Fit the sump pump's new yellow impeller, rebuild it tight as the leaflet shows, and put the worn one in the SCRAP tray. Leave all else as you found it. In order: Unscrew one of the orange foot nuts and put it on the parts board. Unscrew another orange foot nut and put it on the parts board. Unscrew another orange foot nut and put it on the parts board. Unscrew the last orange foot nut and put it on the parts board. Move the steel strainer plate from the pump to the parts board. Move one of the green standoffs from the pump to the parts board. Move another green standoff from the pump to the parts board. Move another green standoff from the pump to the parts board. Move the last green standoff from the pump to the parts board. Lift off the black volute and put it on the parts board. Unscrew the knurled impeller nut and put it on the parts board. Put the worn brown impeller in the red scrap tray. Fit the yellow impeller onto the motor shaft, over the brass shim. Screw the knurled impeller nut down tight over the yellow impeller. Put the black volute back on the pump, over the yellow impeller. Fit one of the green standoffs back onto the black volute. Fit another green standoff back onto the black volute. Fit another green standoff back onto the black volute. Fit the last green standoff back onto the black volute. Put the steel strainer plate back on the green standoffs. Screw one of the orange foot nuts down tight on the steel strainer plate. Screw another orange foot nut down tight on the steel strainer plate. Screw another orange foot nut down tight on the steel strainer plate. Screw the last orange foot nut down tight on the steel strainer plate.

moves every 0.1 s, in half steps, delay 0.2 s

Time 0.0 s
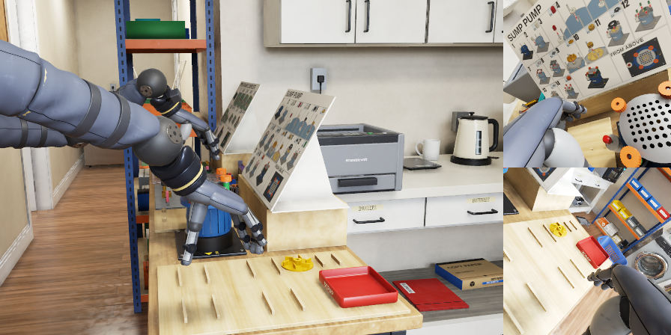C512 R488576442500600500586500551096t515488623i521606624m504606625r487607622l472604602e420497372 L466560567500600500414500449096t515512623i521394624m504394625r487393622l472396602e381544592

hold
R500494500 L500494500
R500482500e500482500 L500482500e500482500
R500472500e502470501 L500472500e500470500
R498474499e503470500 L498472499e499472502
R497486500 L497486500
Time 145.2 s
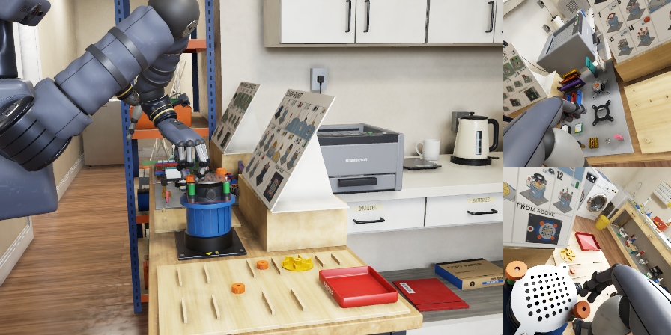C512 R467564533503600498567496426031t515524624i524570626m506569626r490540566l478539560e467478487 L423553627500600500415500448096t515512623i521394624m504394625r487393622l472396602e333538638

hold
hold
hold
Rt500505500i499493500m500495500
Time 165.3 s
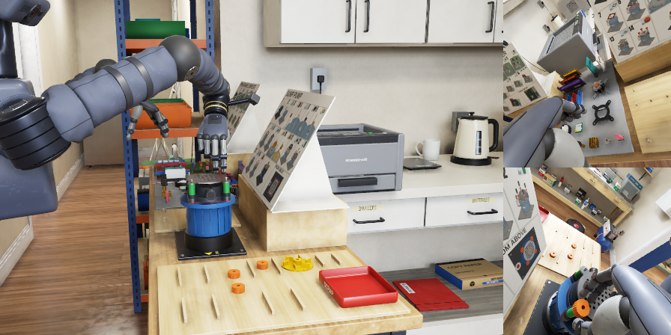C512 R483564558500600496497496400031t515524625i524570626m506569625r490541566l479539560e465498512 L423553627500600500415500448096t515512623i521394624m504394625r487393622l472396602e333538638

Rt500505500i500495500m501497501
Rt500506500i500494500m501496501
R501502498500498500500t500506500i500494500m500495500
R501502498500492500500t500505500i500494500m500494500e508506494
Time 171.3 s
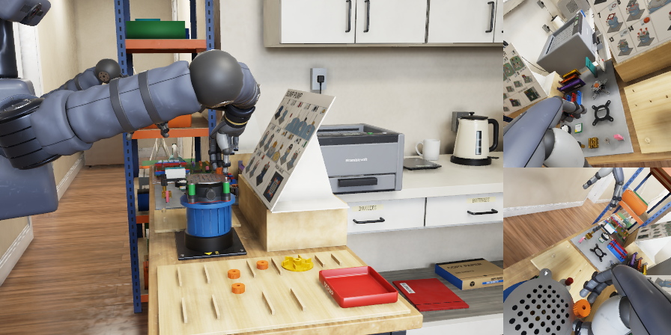C512 R483564557499600503473497596031t515523625i524570626m507569625r490540566l478540559e486502456 L423553627500600500415500448096t515512623i521394624m504394625r487393622l472396602e333538638

R497500500500562500500e444390529
R499500502500556500500
R497498500500548500500
R498500499500544500500e427420559
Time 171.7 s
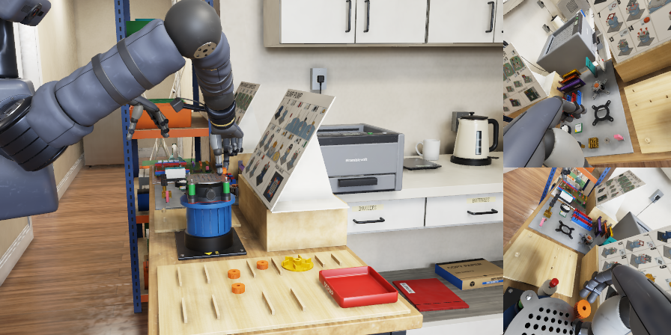C512 R483564557500600504520496598031t515523625i524570626m507569625r490540566l479539560e475480461 L423553627500600500415500448096t515512623i521394624m504394625r487393622l472396602e333538638

R501500498500542500500e448452543
R501500498500542500500e479484522
R501500498500556500500e505506512
R500500500500580500500
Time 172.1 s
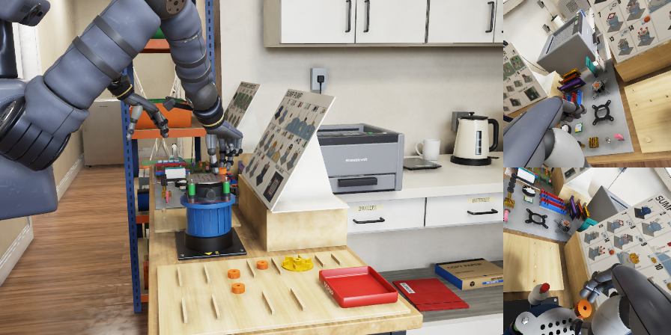C512 R483564557502600503550496587031t515523625i524570626m507569625r490540566l479539560e464469470 L423553627500600500415500448096t515512623i521394624m504394625r487393622l472396602e333538638

R500498503500596500500e495508556
R498498506500604500500e519538561
R499500504500612500500e541570566
R500502500499614502500e547592574
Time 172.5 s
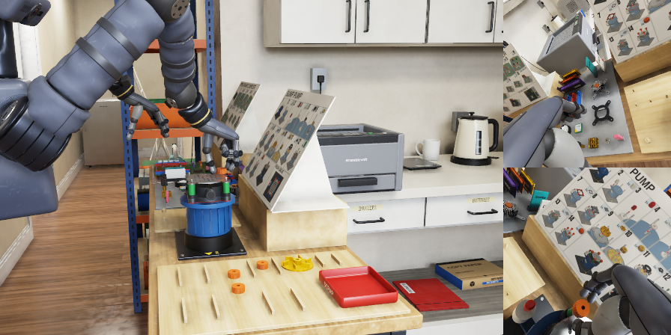C512 R483564558504600502593496536031t515523625i524570626m507569625r490540566l479539560e466473479 L423553627500600500415500448096t515512623i521394624m504394625r487393622l472396602e333538638

R500504497497614503500e529586580
R500504497497614503500
R497502500497614500500e476534581
R496500502497612500500
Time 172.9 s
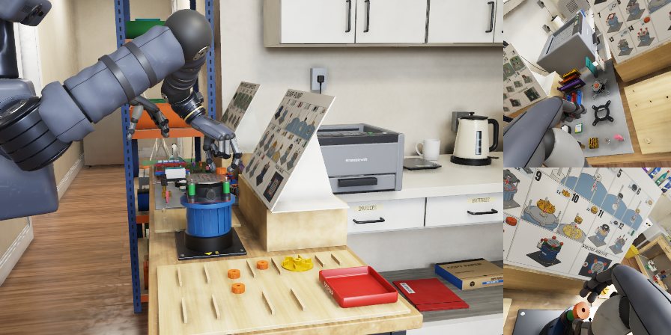C512 R484564557503600499588497453031t515523625i524570626m507569625r490540566l479539560e472489495 L423553627500600500415500448096t515512623i521394624m504394625r487393622l472396602e333538638

R496500502499604502500
R500502500500582503500e504550532
R503502497500560500500
R500502497500552500500e497520516
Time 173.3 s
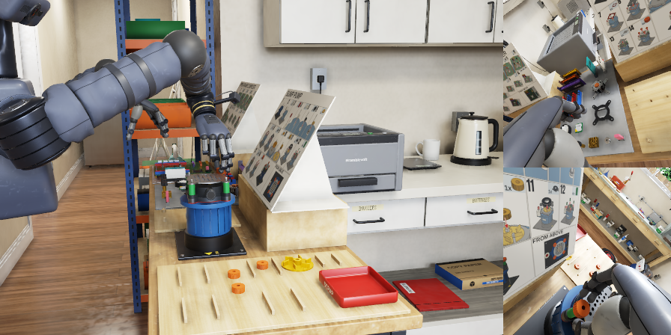C512 R483564558501600496531496405031t515523625i524570626m507569625r490540566l479539560e469498507 L423553627500600500415500448096t515512623i521394624m504394625r487393622l472396602e333538638

R498502499499548502500e472488524
R499500502500532500500e469476521
R500496503501512498500
hold
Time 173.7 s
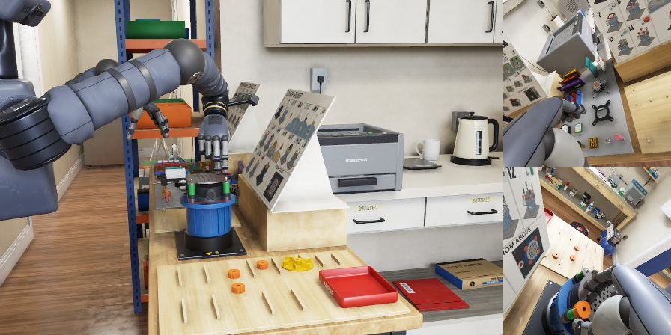C512 R483564557500600496498496400031t515523625i524570626m507569625r490540566l479539560e465498512 L423553627500600500415500448096t515512623i521394624m504394625r487393622l472396602e333538638

hold
hold
hold
Rt500507500i500494500m500495501
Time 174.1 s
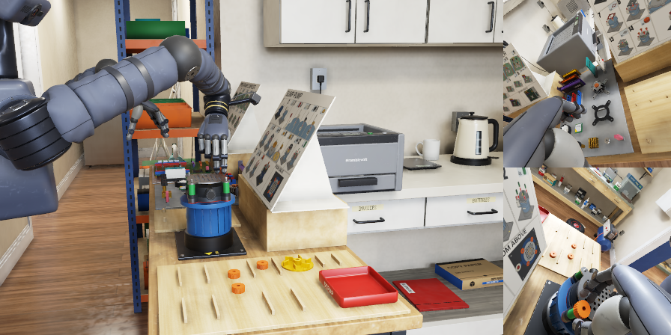C512 R483564557500600496497496400031t515523625i524570626m507569625r490540566l479539560e465497512 L423553627500600500415500448096t515512623i521394624m504394625r487393622l472396602e333538638

R500502500500498500500m500495501
R500502500500496500500t500507500i500494500m500495500
R498500499500492500500t500501499i500494499m500493499e508504494
R498500499500474500500t500503499i500498499m500498499e516506485
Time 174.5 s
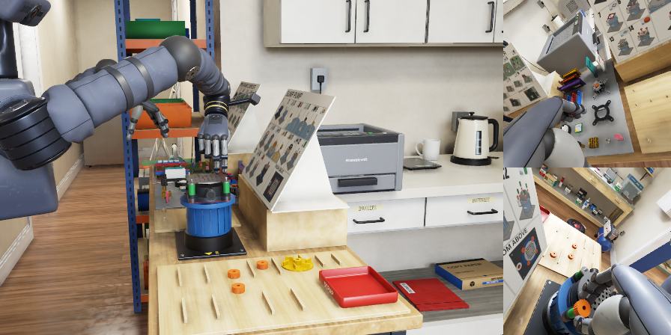C512 R483564558500600496499496400021t515528625i524564626m507565626r490540566l479539560e465498512 L423553627500600500415500448096t515512623i521394624m504394625r487393622l472396602e333538638

R500500497500452500500t500508498i499497499m500497499r500500499l500500499e521506478
R500500500500424500500t500513497i499496499m499496498r500500497l500500498
R500500500500402500500t500516496i499494499m499495498l501500497
R498498499500390500500i499494498r500500497e510452448
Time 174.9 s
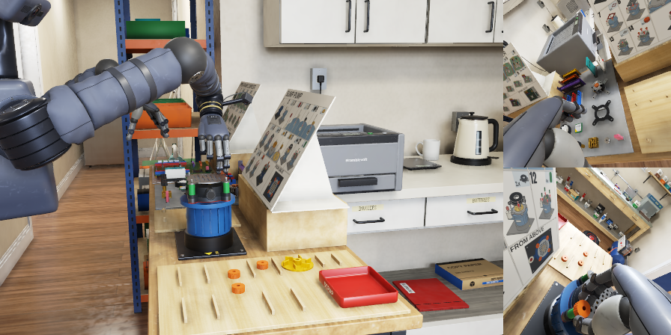C512 R483565558501600496534496406019t515529625i524563625m506563626r490540565l479539559e469497507 L423553627500600500415500448096t515512623i521394624m504394625r487393622l472396602e333538638

R500498497500388500500t501514496m500494497r500500497l501501497e522464434
R501500498500388500500t501513496i499493498r500500497
R501500498502388501500r500500497l500500498
R501498498502388501500r500500497l500500498e534490401
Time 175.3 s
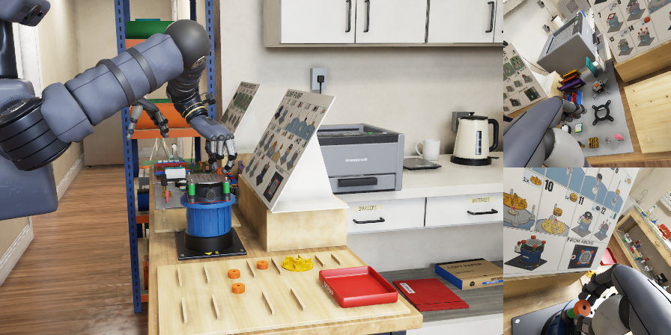C512 R483565558504600498593496464018t515530625i524563625m506563625r490540561l479540555e473490494 L423553627500600500415500448096t515512623i521394624m504394625r487393622l472396602e333538638

R501498498500390500500
R501498498500390500500i499494498m500495498r500501498l500501498e532516391
R501498498502390501500
R501498498503402500500e522532409
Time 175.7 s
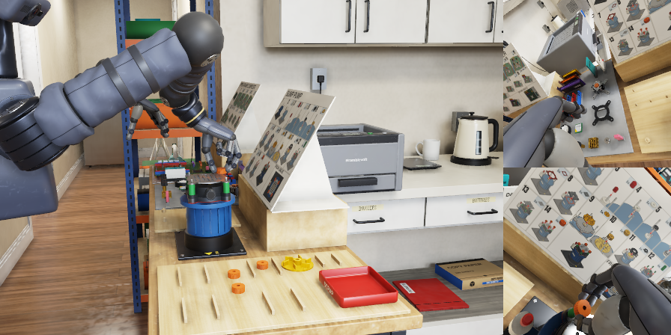C512 R483564557503600501589497546018t515530624i524563625m506563625r490540558l479540553e480491471 L423553627500600500415500448096t515512623i521394624m504394625r487393622l472396602e333538638

R500498500503416500500t500513496m500494498r499501498l500501499
R500498500502424501500
R502498501502430501500
R502498501502432501500r500502499
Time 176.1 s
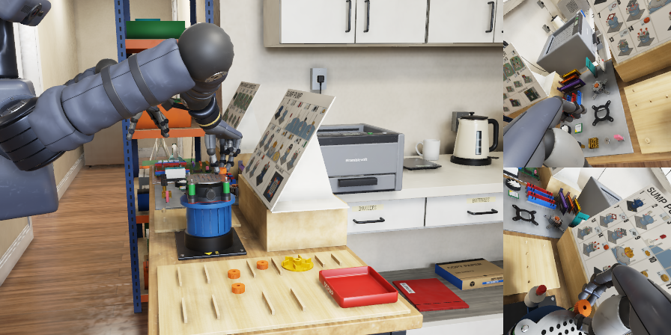C512 R483564557502600503540496592018t515530624i524563625m506564625r490541557l478541551e484498455 L423553627500600500415500448096t515512623i521394624m504394625r487393622l472396602e333538638

R502498501500434500500
R502498501500432500500
R500498500500426500500
R500498500500424500500
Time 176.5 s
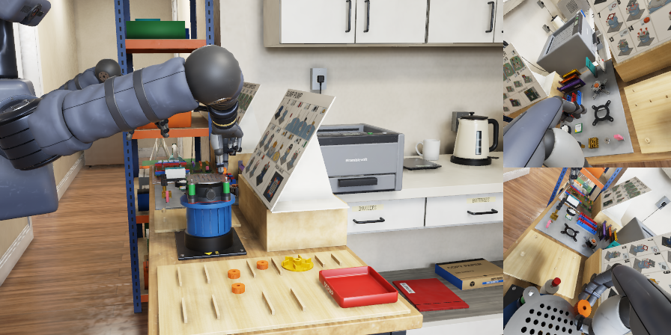C512 R483564557499600503490496599018t515530624i524563625m506563625r490543556l478541551e487508453 L423553627500600500415500448096t515512623i521394624m504394625r487393622l472396602e333538638

R502498501500414500500
R500498500500402500500e506542576
R499498502500392500500
R499498502500388500500e487514615
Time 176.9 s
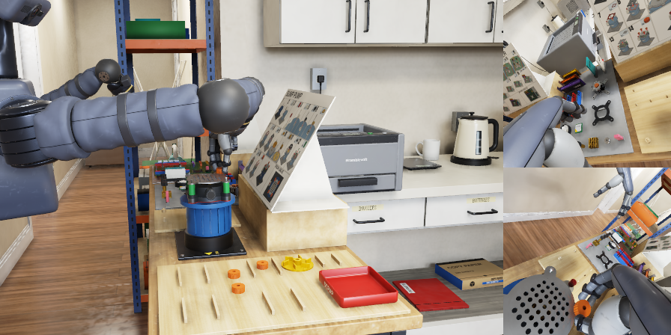C512 R483564557497600503432496573018t515530624i524563625m506563625r490543556l478541551e490520463 L423553627500600500415500448096t515512623i521394624m504394625r487393622l472396602e333538638

R499498502500386500500
R499498502498386499500e462494622
R497498500498400499500
R497498500497420497500e463480581
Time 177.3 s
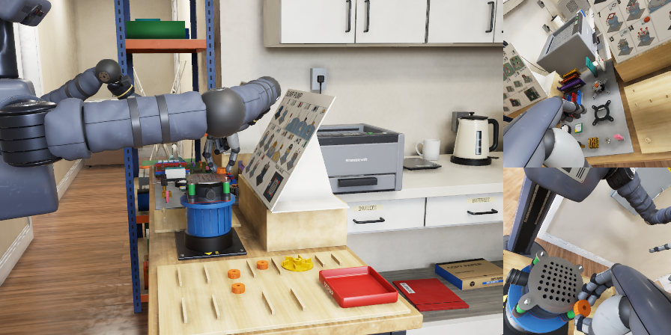C512 R483564557495600501400495497018t515530624i524563625m506563625r490543556l478541551e485522488 L423553627500600500415500448096t515512623i521394624m504394625r487393622l472396602e333538638

R497498500497432497500e460450566
R497498500498436496500e452424559
R497498500498434496500e442420559
R498498499498430496500e441432555
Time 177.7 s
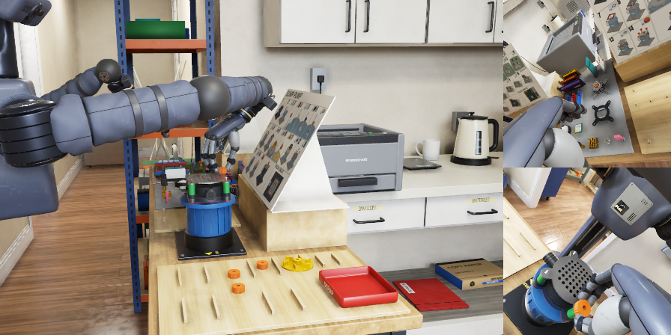C512 R483564558495600499416496445018t515529624i524563625m506563625r490543556l478541551e477513503 L423553627500600500415500448096t515512623i521394624m504394625r487393622l472396602e333538638

R498498499498430499500e448450543
R498498499498452499500
R500498497497480497500
hold
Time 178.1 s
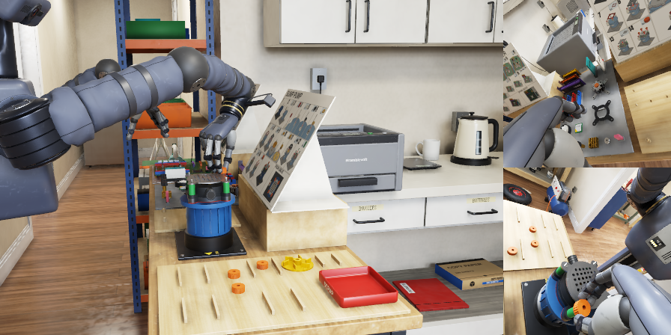C512 R483564558496600498449496414018t516530624i524563625m506562625r490543556l478541551e468502512 L423553627500600500415500448096t515512623i521394624m504394625r487393622l472396602e333538638

hold
R500498497498502496500t498511497m500496498
R500498497500508497500t499505499i499498499m500498499
R500498497500526500500t500499500i500501500m500501500
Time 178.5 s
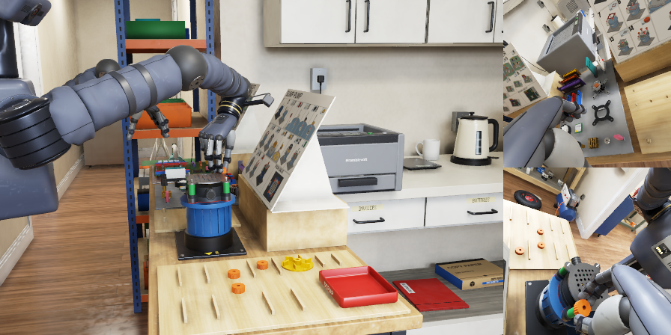C512 R483564558498600497451496413018t516530624i524563625m506563625r490543556l478541551e467502512 L423553627500600500415500448096t515512623i521394624m504394625r487393622l472396602e333538638

R500498500500548500500t501498500i500502500m500502500e524522481
R501500498500576500500t501498500i500503500m500503500e547536456
R501502498500600500500t501497500i500504500m500504500e564542428
R503500497500610500500t500497500m500504500e567538405
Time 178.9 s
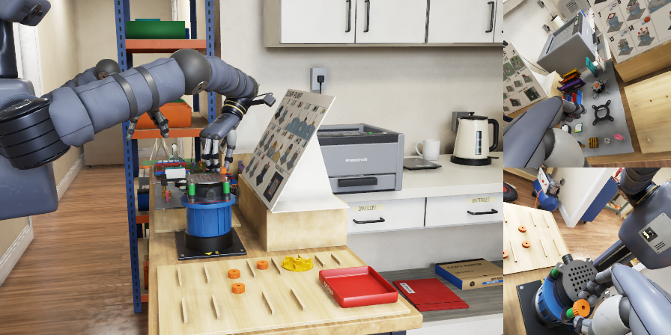C512 R483564558497600498423496436023t516527625i524566625m506565625r490543556l478541551e473507507 L423553627500600500415500448096t515512623i521394624m504394625r487393622l472396602e333538638

R501498496500614500500m500503500r500499501l500500501e563530388
R501498496500614500500i500501500r500498504l500500503e554528375
R500498497502614501500m500501500l500499503
R500498500503614500500r500499506l501498505
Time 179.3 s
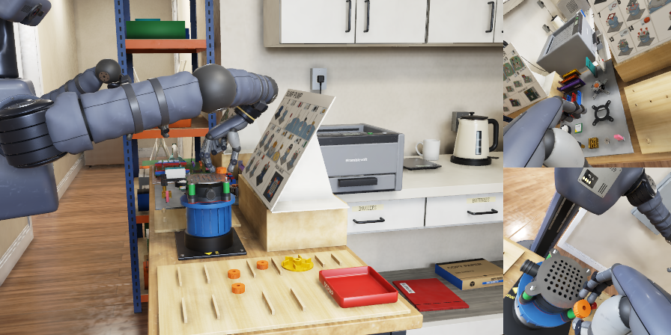C512 R483564557497600500401497516030t516524625i524569625m506569625r490542557l478541552e486514484 L423553627500600500415500448096t515512623i521394624m504394625r487393622l472396602e333538638

R500498500503612500500l500499503
R498498499503604500500t499500500r500500504l500500503
R498500499503598500500r500500502l500500502e483438433
R497500500503588500500r500500502
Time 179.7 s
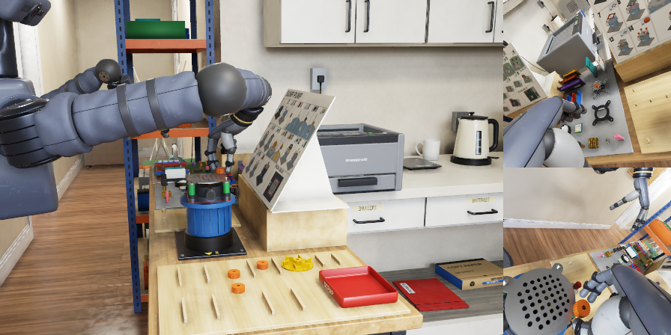C512 R483564557498600502445497584030t515524625i524569625m506569625r490541564l478540557e488510460 L423553627500600500415500448096t515512623i521394624m504394625r487393622l472396602e332538638

R497498500501574498500
R497500500500566500500l501500501e454398511
R497500500500562500500r500500501
R498500499500554500500
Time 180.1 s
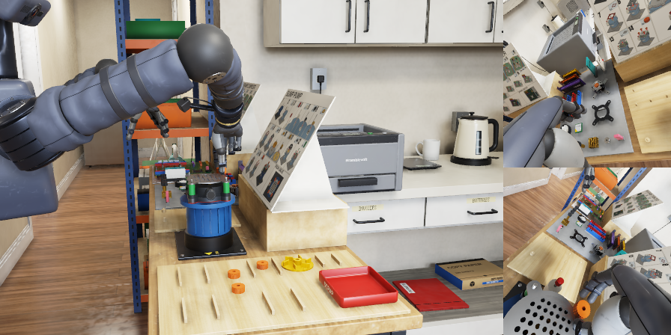C512 R483564558500600504501496600030t515524625i524569625m506569625r490541565l478540559e480490457 L423553627500600500415500448096t515512623i521394624m504394625r487393622l472396602e333538638

R500500500500546500500
R501500498500542500500e433432554
R501498498500542500500e460464535
R498500499500544500500e487490518
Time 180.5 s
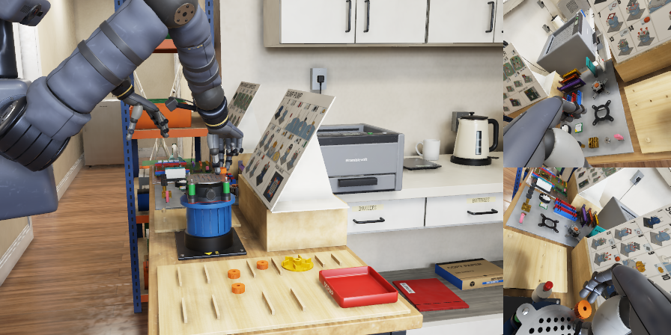C512 R483564557501600504537496593030t515524625i524569625m506569625r490541566l479540559e465471468 L423553627500600500415500448096t515512623i521394624m504394625r487393622l472396602e333538638

R500500500500560500500e506508515
R502500501500582500500e502508535
R502498504500598500500e510522553
R499500504500608500500e531550563
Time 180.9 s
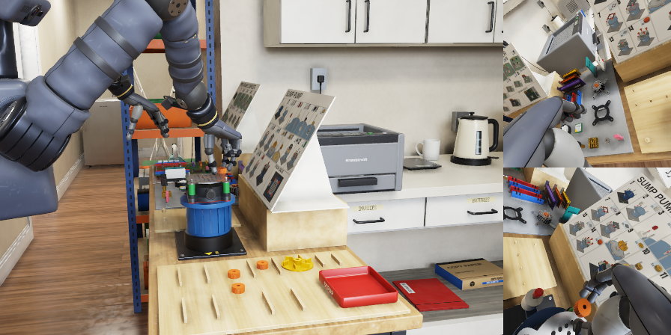C512 R483564557503600503575496566030t515524625i524569625m506569625r490541566l479540559e464470473 L423553627500600500415500448096t515512623i521394624m504394625r487393622l472396602e333538638

R499502502500612500500e544576569
R500502500499612502500e540590576
R500502497497614503500
R497502497497614503500
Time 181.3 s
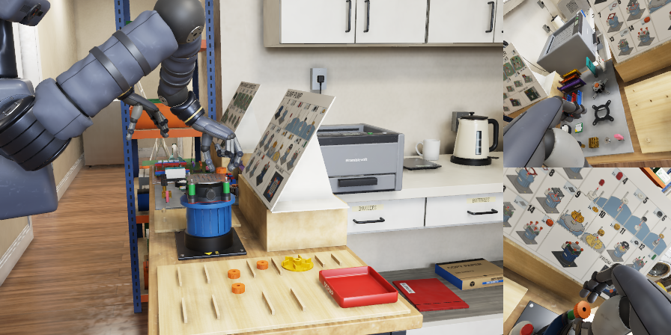C512 R483564558504600501599496490030t515524625i524569625m506569625r490541566l479540559e472484487 L423553627500600500415500448096t515512623i521394624m504394625r487393622l472396602e333538638

R494500500497614500500e474532580
R496502502499614502500
R499502502499600502500
R501502498499576502500e505550528
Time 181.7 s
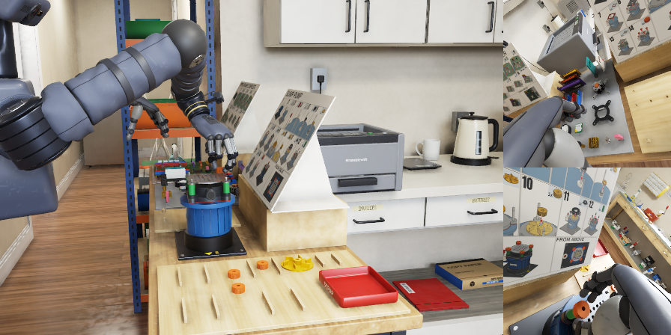C512 R483564558502600497548496412030t515524625i524569625m506569625r490541566l479540559e469493504 L423553627500600500415500448096t515512623i521394624m504394625r487393622l472396602e333538638

R501500498500558500500
R501502498500550500500e494514516
R498500499500546500500e471480525
R500498500500528500500e472476518
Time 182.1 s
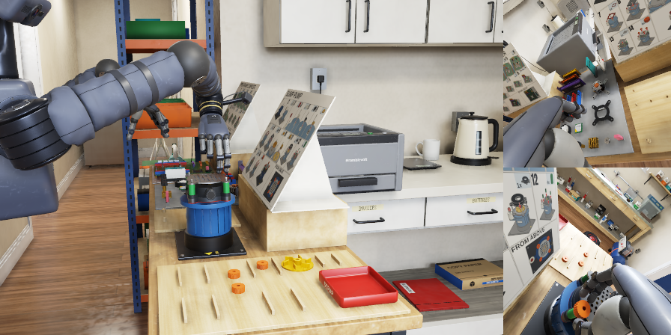C512 R483564557500600496510496401030t515524625i524569625m506569625r490541566l479540559e468500509 L423553627500600500415500448096t515512623i521394624m504394625r487393622l472396602e333538638

R500498503502510501500
R500500500
hold
hold
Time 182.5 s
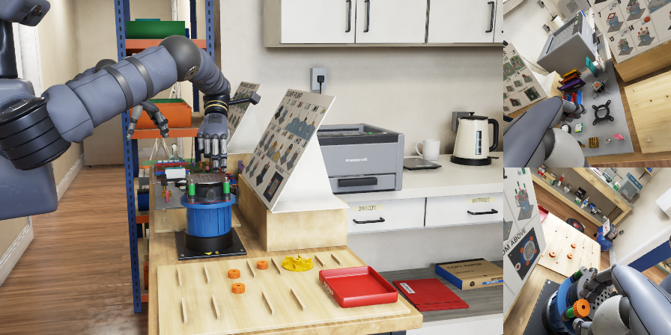C512 R483564558499600496497496400030t515524625i524569625m506569625r490541566l479540559e465498512 L423553627500600500415500448096t515512623i521394624m504394625r487393622l472396602e333538638

hold
R500500500498498499500t500506500i500495500m500495500
R500500500498496499500
R500500500500496500500t500506500i500495500m500495500
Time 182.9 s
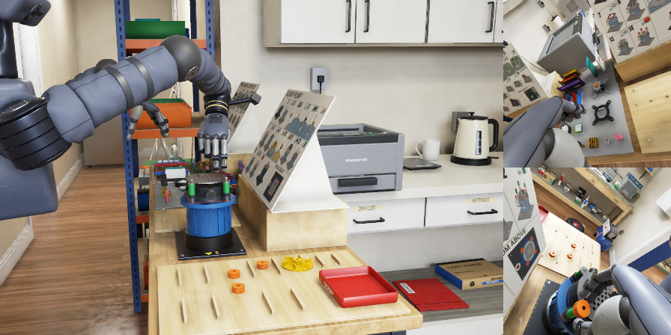C512 R483564558500600496497496400028t515525625i524568625m506568625r490541566l479540559e465497512 L423553627500600500415500448096t515512623i521394624m504394625r487393622l472396602e333538638

R501500498500492500500t500500499i500495500m500495500e509506492
R500500497500474500500t500499500i499500500m500495500e517508486
R498500499500452500500t501506498i499498499m500499499e521506478
R500500500501424498500t501512498i499497499m500499499r500500497l500500498
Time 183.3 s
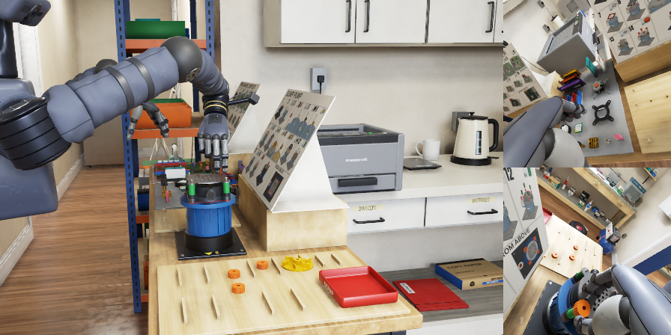C512 R483564557500600495508495400021t515527625i524563626m506563626r490541566l479540559e467498510 L423553627500600500415500448096t515512623i521394624m504394625r487393622l472396602e333538638

R500500500501402498500t500510498i500497499m500500499e508460460
R500498500500390500500i500496499m500498499r500500497l500500497
R500498497499388502500t499509498i499495499m500496499r500500497
R501500496500388500500t499510497m500495498r500500497l501501498
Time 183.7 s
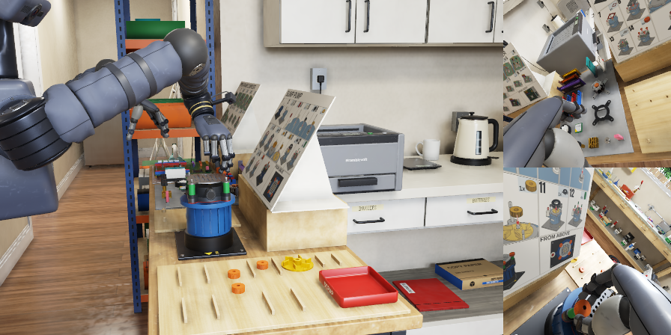C512 R483564558503600497570496428019t516530624i524564625m506564625r490541563l479540557e470492502 L423553627500600500415500448096t515512623i521394624m504394625r487393622l472396602e333538638

R501500498500388500500t499511497i499494498r500500497l501501498
R501498498500390500500t499512496r500500497l500501498
R501498498502390501500l500500498e535504394
R501500498502388501500t500512497m500495498r500501497l500500498
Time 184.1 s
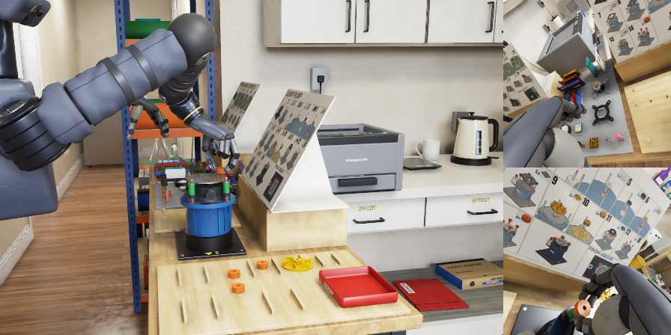C512 R483564558504600500600496506018t515530624i524563625m506563625r490541560l479541554e477489483 L423553627500600500415500448096t515512623i521394624m504394625r487393622l472396602e333538638

R501498498500390500500e531528392
R501498498500402500500
R503500500502416501500r499501499l500501499e516530432
R502498501502424501500
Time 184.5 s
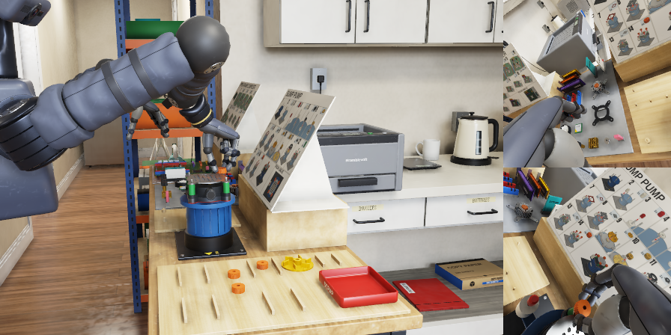C512 R483564557503600502564497576018t515530624i524564625m506564625r490541557l479541552e483494461 L423553627500600500415500448096t515512623i521394624m504394625r487393622l472396602e333538638

R502498501502430501500
R502498501502432501500
R502498501502434501500
R502498501500432500500
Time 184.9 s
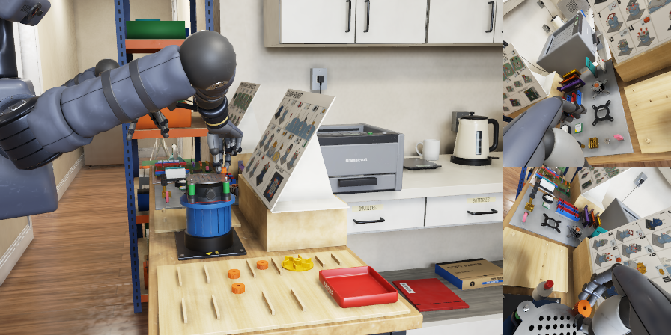C512 R483564557501600503515497599018t515530624i524563625m506563625r490542556l478542551e485502453 L423553627500600500415500448096t515512623i521394624m504394625r487393622l472396602e332538638

R502498501500426500500
R502500501500424500500
R500500500500414500500t498512497r500501499
R500498500500402500500
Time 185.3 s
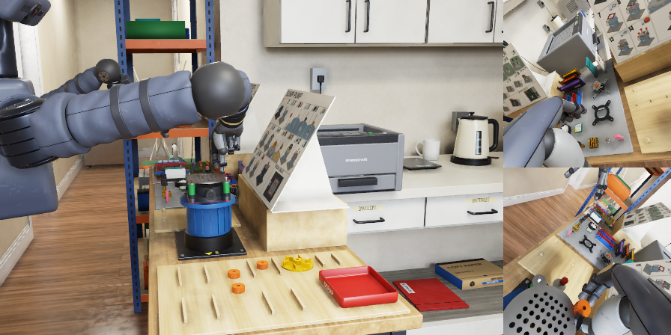C512 R483564557499600503462496592018t516530624i524563625m506563625r490542556l478542551e489514456 L423553627500600500415500448096t515512623i521394624m504394625r487393622l472396602e332538638

R500500503499392502500e497530600
R499500502499388502500
R499498502498386499500e475504623
R499500502498386499500
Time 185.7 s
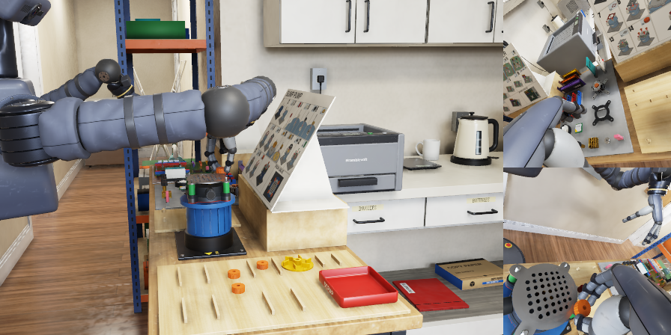C512 R483564557496600502408496539018t515530625i524563625m506563625r490543556l478542551e489522475 L423553627500600500415500448096t515512623i521394624m504394625r487393622l472396602e333538638

R496498502497400500500
R496498502496420499500e461478583
R496500502497432497500e458440564
R496500499497436497500e451420558
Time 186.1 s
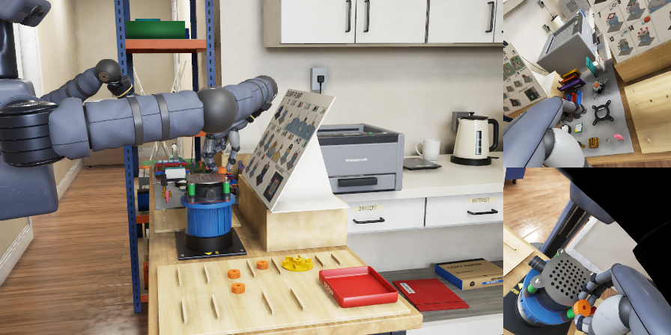C512 R483564558495600500406495467018t515530625i524563625m506563625r490543556l478542551e482521497 L423553627500600500415500448096t515512623i521394624m504394625r487393622l472396602e333538638

R497498500497434497500e441422560
R497498500497430497500e438434558
R498498499498430499500e448452543
R498498499498450499500
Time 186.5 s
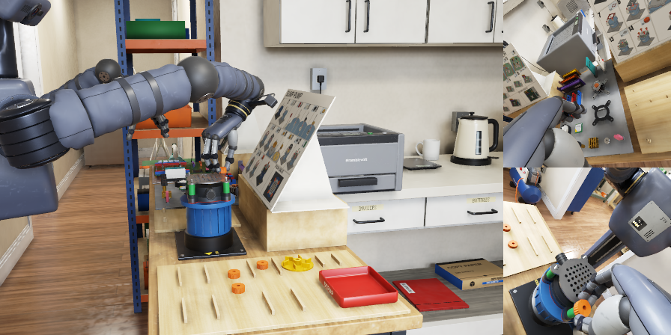C512 R483564558497600498433496426018t515530625i524563625m506563625r490543556l478542551e471505509 L423553627500600500415500448096t515512623i521394624m504394625r487393622l472396602e333538638

hold
hold
hold
Rt498510497i499496499m500496498
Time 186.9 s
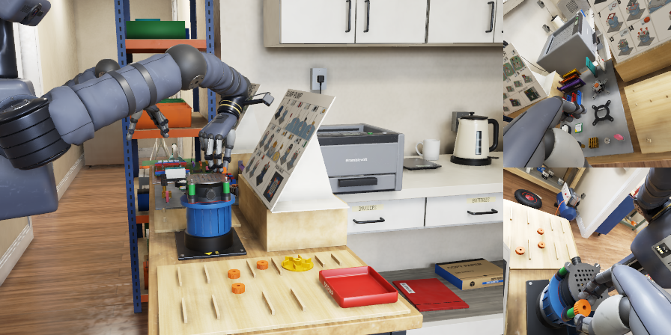C512 R483564558497600498451497413018t515530625i524563625m506563625r490543556l478542551e467502512 L423553627500600500415500448096t515512623i521394624m504394625r487393622l472396602e333538638

R498498499498506499500t499504499i500498500m500498500
R498498499498526499500t500499500i500501500m500501500
R498500499500548500500t500498500i500502500m500502500e524520481
R498500499500576500500t500498500i500503500m500503500e549538455
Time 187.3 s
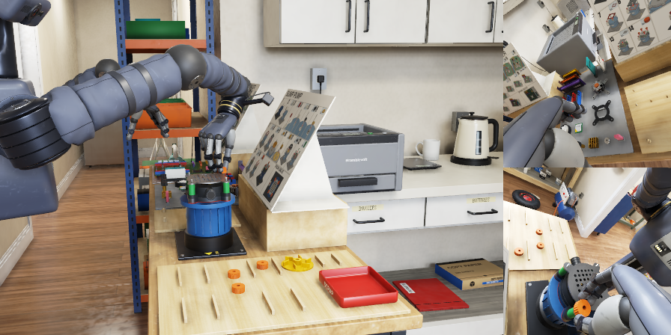C512 R483564558498600497443496418020t515529625i524564625m506564625r490543556l478542551e468503511 L423553627500600500415500448096t515512623i521394624m504394625r487393622l472396602e333538638

R503500497500600500500t500497500i500504500m500504500e565542427
R504500495500612500500t500496500r500499504l500498502e569538404
R501500496502614501500m500502500l501498503e563528386
R501498496502614501500t500499500r500498507l501498504e554526375
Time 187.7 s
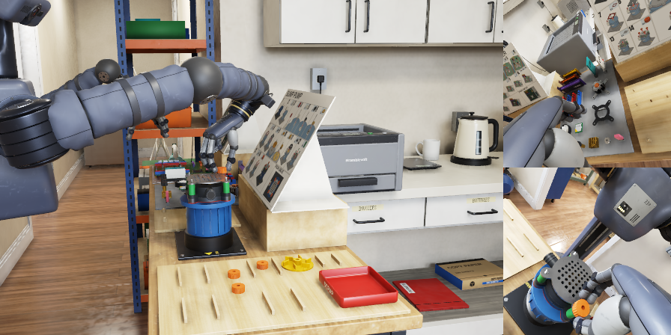C512 R483564558497600498404497473028t515525625i524568625m506568625r490542557l478541552e480510497 L423553627500600500415500448096t515512623i521394624m504394625r487393622l472396602e333538638

R501496498500614500500m500501500l501499505e540522372
R500498500501614498500r500500503
R498498499503612500500r500500502l500500503e508470386
R498498499503604500500r500500502
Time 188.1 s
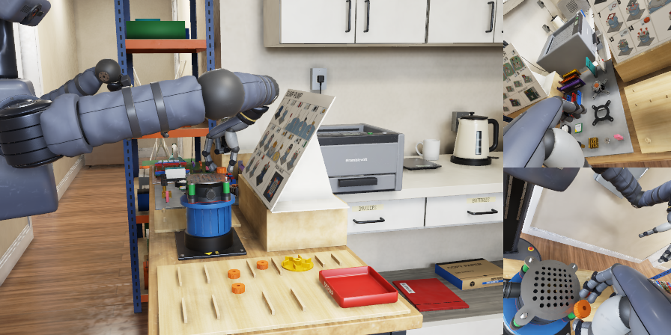C512 R483564558497600501417497555030t515524625i524569625m506569625r490541564l479539557e488514471 L423553627500600500415500448096t515512623i521394624m504394625r487393622l472396602e333538638

R498498499503598500500e483436430
R497500500503588500500r500500501l500500501
R498500499503574500500
R498500499501566498500e453398512
